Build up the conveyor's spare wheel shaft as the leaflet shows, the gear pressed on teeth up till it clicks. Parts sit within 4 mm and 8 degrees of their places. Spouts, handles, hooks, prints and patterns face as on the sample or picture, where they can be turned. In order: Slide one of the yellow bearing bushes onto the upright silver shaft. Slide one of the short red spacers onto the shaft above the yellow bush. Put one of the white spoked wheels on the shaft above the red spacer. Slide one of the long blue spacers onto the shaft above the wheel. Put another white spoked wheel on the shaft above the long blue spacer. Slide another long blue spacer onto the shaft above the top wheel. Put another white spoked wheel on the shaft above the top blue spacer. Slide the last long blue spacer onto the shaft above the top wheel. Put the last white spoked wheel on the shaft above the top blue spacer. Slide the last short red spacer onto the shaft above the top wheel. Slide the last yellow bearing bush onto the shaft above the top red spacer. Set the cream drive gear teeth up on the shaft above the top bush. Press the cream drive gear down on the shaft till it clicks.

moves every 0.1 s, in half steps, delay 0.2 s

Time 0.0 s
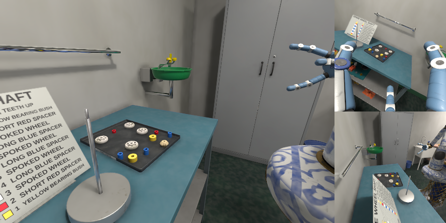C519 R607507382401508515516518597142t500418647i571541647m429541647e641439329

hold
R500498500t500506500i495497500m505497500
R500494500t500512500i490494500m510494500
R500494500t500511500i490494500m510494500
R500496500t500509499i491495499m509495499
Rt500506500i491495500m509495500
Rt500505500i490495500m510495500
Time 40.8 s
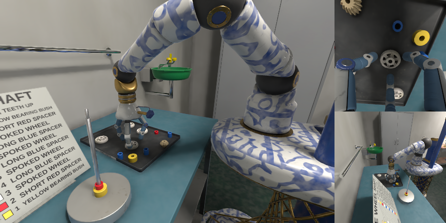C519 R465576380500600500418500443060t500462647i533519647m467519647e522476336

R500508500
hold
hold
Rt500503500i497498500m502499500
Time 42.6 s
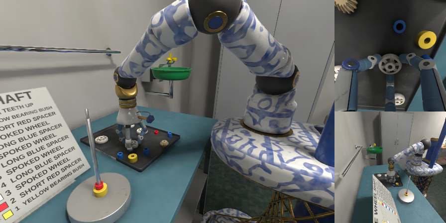C519 R465579380500600500418500443042t500471646i525514646m474515646e521477336

R500472500
hold
hold
hold
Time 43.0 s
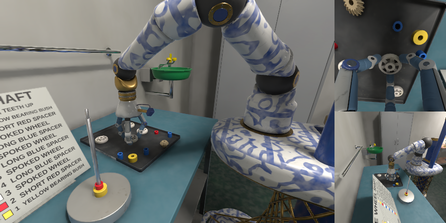C519 R465573380500600500418500443042t500471646i525514646m474515646e523475336

R500482492500500503500
R499460479500498506500
R499440465499498513500e544462479
R499428453498498521500
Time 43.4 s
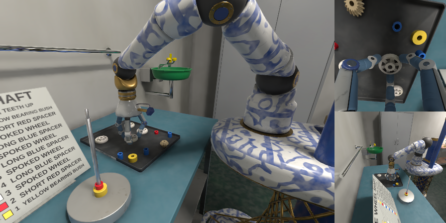C519 R465571379500600500418500443042t500471646i525514646m474515646e524473335

R499424448498496527500
R499426448497496531500
R497426446496494533500e585442489
R497424443496494530500e583450493
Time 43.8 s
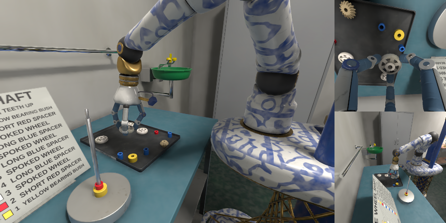C519 R464556369485599499420487441042t500471646i525514646m474515646e537462331

R497424441496494521500e572462499
R496422442496492513500e558474499
R493420439499492499500e531492492
R492420438501494484500e504506487
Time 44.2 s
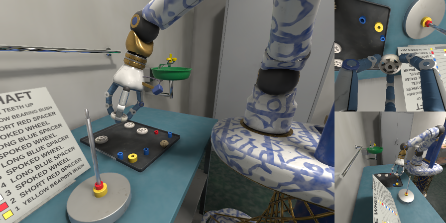C519 R463540357464593495428469438042t500471646i525514646m474515646e554451329

R490424439503494475500e476518487
R489426441506494469500e455528491
R488432436507496468500e439534498
R488438431507496468500e429538505
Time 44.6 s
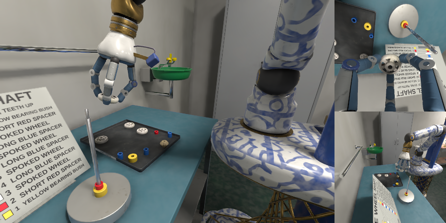C519 R462522343472596493429475434042t500471646i525514646m474515646e557452327

R490452428506496472500
R492468432504498479500
R495488449503500489500
R497500469
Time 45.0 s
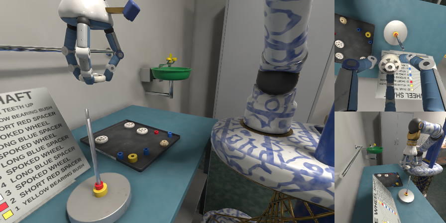C519 R460509328495600499428495431042t500471646i525514646m474515646e544459327

R499504484
R499502493
hold
hold
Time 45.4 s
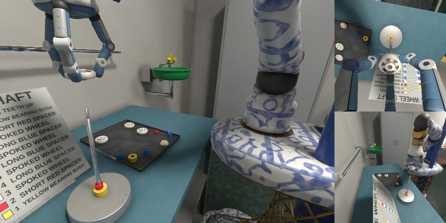C519 R460507320499600500428500431042t500471646i525514646m474515646e539463328

R500500500
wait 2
R500516500
R500532500
R500540500
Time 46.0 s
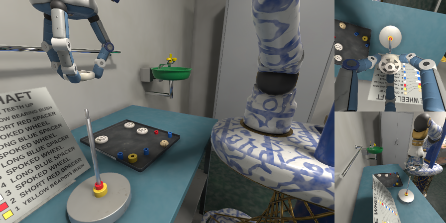C519 R460508319500600500428500431042t500471646i525514646m474515646e538463328

R501544501e506512480
R501544501
R500540500
R500534500
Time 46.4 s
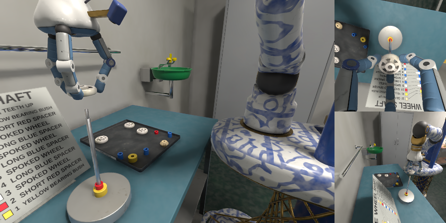C519 R460516320500600500428500431042t500471646i525514646m474515646e540465325

R500528500
R501522499
R501516501
hold
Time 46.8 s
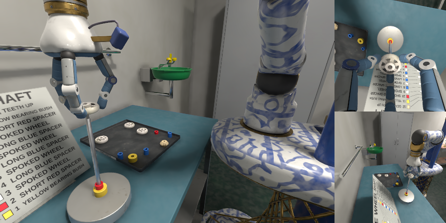C519 R460524319500600500428500431042t500471646i525514646m474515646e541467323

hold
R500500500
hold
hold
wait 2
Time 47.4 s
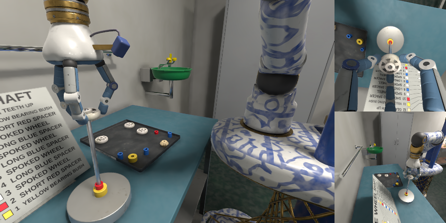C519 R460526319500600500427500431042t500471646i525514646m474515646e541467322

R500498500
R500500500
R500504503
R501506501
R500504500
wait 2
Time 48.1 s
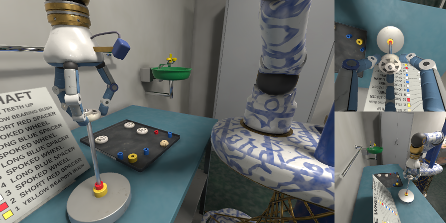C519 R460527320500600500427500431042t500471646i525514646m474515646e541467322

R501512501499498501500t500514495i482490492m517489492
R501524501496498504500t500510496i486492494m513491494
R503526500490500510500t500508498i489494496m510493496
R503526500483500517500t500507498i491495497m508495497e534480494
R504526501477500523500t500506498i493496497m507496497e540472497
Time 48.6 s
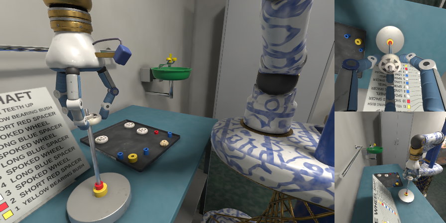C519 R460530320498600498428498431043t500471646i525514646m474515646e542467321

R504530501476500524500t500505499i494496498m507497498
R504532501476500524500t500505499i495497498m506497498
R504532501477500525500t500504499i497498499m505498499
R506530503476500527500t500499500i499500500m501499500
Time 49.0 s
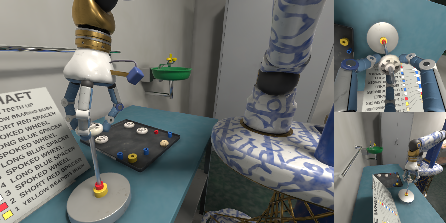C519 R460535320485598485429479432044t500470646i525514646m473515646e550461321

R506532503476500524500t500496500i501501500m499500500e513470527
R506542503482500518500e497488517
R504556501490500513500e486504506
R501568499494500506500e475520494
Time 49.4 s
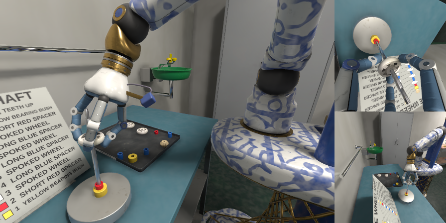C519 R460542320466588467436452440044t500471646i525514646m471516647e554454326

R500574500e466532486
R500570500499498501500m503498499e468534484
R501558499t500497500i503502500m500500499e473530484
R500540500500500500500t500496500i504502500m498501499
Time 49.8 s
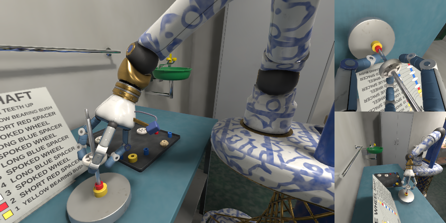C519 R460556320461584463439446442047t500469646i525515646m470516647e549457326

R500524500
R500510500i502501500m498500500
Rm499500500
Ri502501500
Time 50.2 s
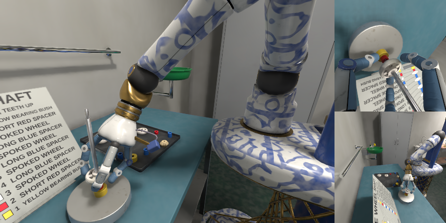C519 R460566320461584462439446442053t500465646i529516646m469517646e545462323

Rt500499500m501501500
Rt500499501m501501501
hold
R501496501
R513486510
R525472523
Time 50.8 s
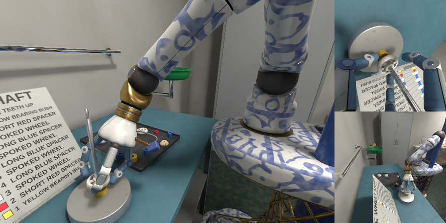C519 R460566320461584462439446442056t500464647i531518646m468518647e545463323

R538456538
R542450554503500497500t500504500i498499500m503498500
R535468569511502492500t500509500i493496500m508496500e525468523
R522490582521504487500t500513500i490494500m511494500e507494504
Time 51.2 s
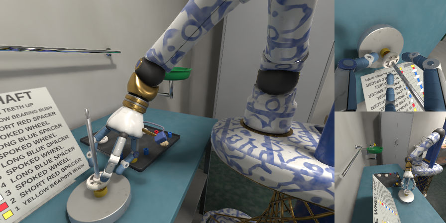C519 R465560325460584462439445442056t500464647i531518646m469518647e549456327

R514506579527504482500t500508500i490494500m510494500e496510490
R512512572528504480500t500506500i496498500m505497500e487524479
R512516567528506477500t500501500m501499500e482532470
R514518565528506475500t500505499i496498499m505497498e475538472
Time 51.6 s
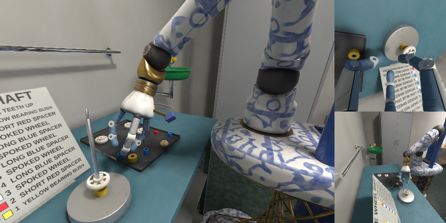C519 R471557341467591474434458437035t500475647i522513646m478513647e552453330

R518522567523504472500t500501500i498499500m501499500e465542479
R521528567519504470500t500503499i497498499m504498499
R524538564513504473500t500499500i500500501m499501500
R524546555509502477500m499501500
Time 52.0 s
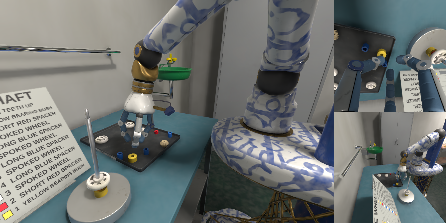C519 R474560354481598491428480434028t500479647i520511646m482511646e546460325

R515542535
R507532516501500496500
R504518504e490516496
Re497510494
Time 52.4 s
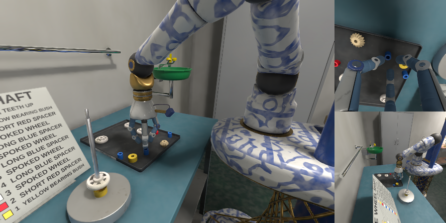C519 R480570368499600500424499435027t500478646i519511647m481511646e536467326

hold
hold
hold
R499506501
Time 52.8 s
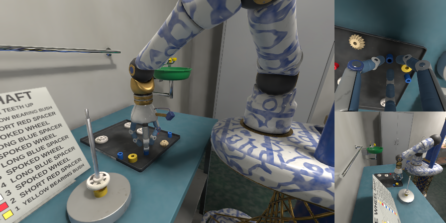C519 R480573368500600500424500435028t500478646i519511647m481511646e535469325

R500514503
R500524503
R500530500
R500526500
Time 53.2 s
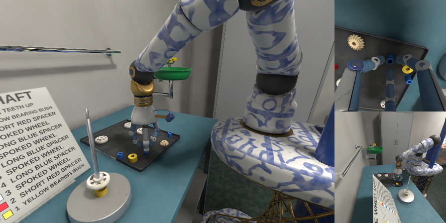C519 R480575369500600500424500435028t500478646i519511647m481511646e534470325

R500516500
R500506500
R500502500
hold
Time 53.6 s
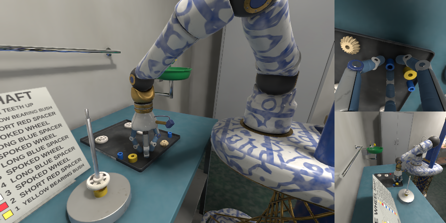C519 R480580369500600500424500435028t500478646i519511647m481511646e532472326

Rt500505500i495497499m503498500
hold
Rt500505500i495497500m504498500
Rt500505500i496498500m504498500
Rt500505500i496498500m504498500
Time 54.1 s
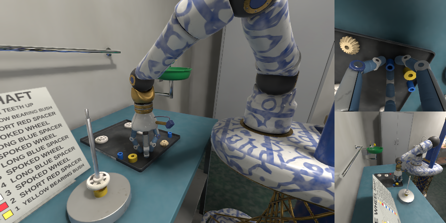C519 R480580369500600500424500435022t500482647i516509646m483510646e532472326

Rt500505500i495497500m504498500
Rt500503498i496498498m503498498
Rt500508495i489493493m511493493
Rt500514492i482489488m518489489
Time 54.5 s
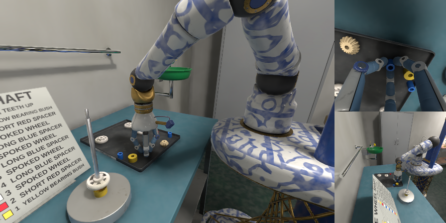C519 R480580369500600500424500435015t500486647i513508647m486509647e532472326

Rt500516492i481488487m519489488
R501494501t500515492
R501488501m517489489
R500476500
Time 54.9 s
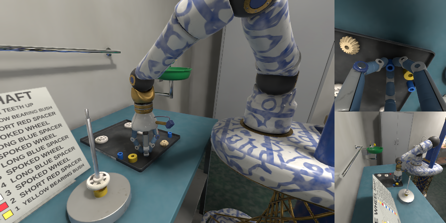C519 R480580369500600500424500435012t500487646i511507646m488508646e532472326

R500464500e514490494
R500466500e513492496
Re506494500
hold
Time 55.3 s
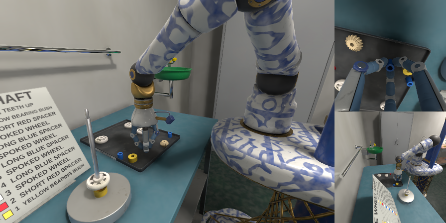C519 R480576369500600500424500435011t500487646i511507646m488508646e534470325

hold
hold
R497480492
R490458482499500504500
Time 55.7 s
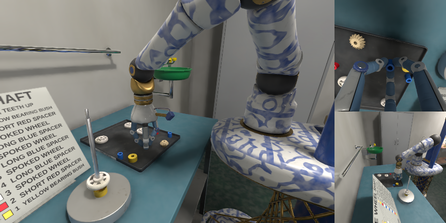C519 R480573369500600500424500435011t500487646i511507646m488508646e535469325

R485438467499500516500
R479426456498500524500e565454489
R480422452496498530500e572452493
R478422452493498532500e575452502
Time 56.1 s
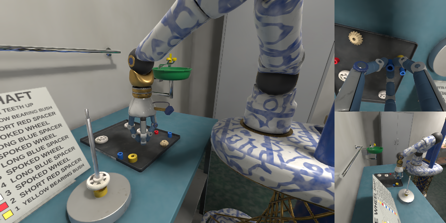C519 R478565365494600499425495435011t500487646i511507646m488508646e541464325

R478420452491498531500e572456507
R476418448493498527500e564464507
R475418446496496513500i483488488e544482502
R475416446497496497500e517500494
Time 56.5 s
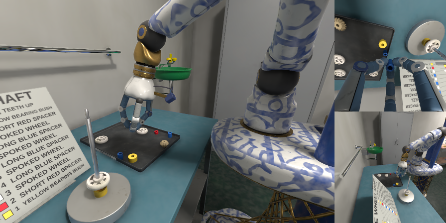C519 R472547354472596495429475434011t500487646i511507646m488508646e556454325

R473414445501498484500e487514490
R473416445504498473500e460522491
R473422442509498466500e435530497
R473428439509498466500e421536505
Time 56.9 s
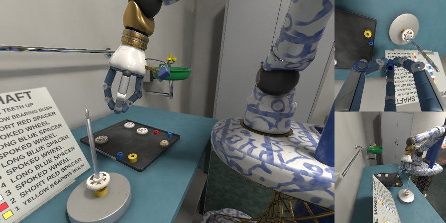C519 R467528341471595492430473433011t500487646i511507646m488508645e561453324

R475442435509498472500
R476460436507500479500
R480484452503500486500
R486500469
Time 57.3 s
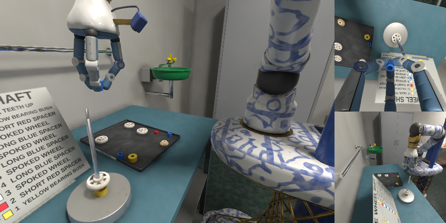C519 R462513327494600498428494431011t500487646i511507646m488508645e547460324

R493504484
R499502493
hold
Ri484487488m516488489
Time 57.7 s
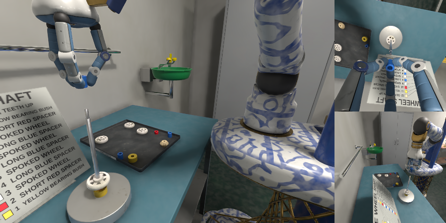C519 R460511320500600500428500431011t500487646i511507646m488508645e539465326

hold
hold
R499512501
R499526501
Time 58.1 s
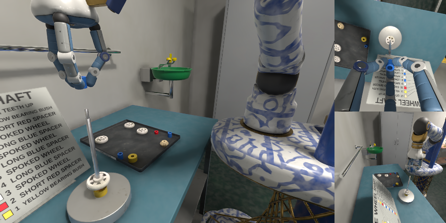C519 R460511319500600500428500431011t500486646i511506646m487507645e539465326

R500534503
R501536501
R501534501e503514483
R500532500e501514484
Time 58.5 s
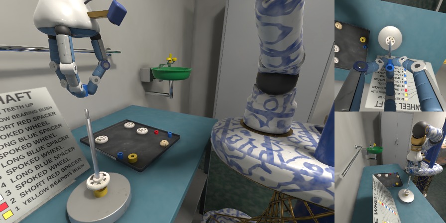C519 R459516320500600500428500431011t500486646i511506646m487507645e539466325

R500528500
R501524501
R500518500
R500512500501500499500
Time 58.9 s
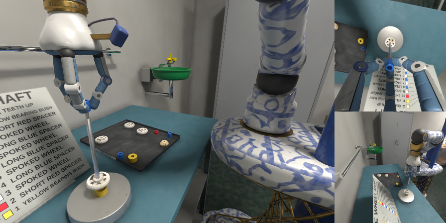C519 R460523320500600500428500431011t500486646i511506646m487507645e540468322

R500506500
hold
hold
hold
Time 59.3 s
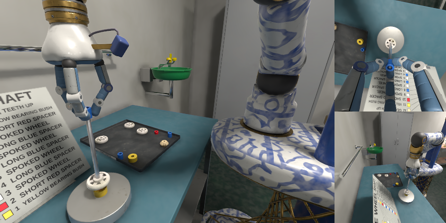C519 R460526320501600500428501431011t500486646i511506646m487507645e540469321

hold
Rt500516491i484487489m516489490
R500504500
R500508500
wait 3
